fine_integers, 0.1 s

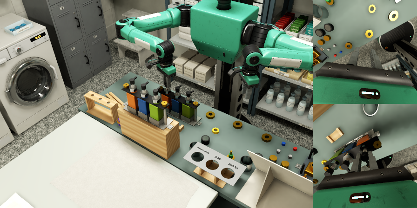R 532 -35 175, 2 1 -100, -31 -95 -2, 21. L 443 361 231, 0 0 -100, -65 -76 0, 32. Base. Camera 1535 810 1162, -56 -52 -65, -64 77 -7
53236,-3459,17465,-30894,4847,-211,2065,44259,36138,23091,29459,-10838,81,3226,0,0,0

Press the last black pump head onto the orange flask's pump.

53165,-3475,15989,-30934,4839,-55,1031,44385,36137,23086,29460,-10840,63,3226,-26,0,3
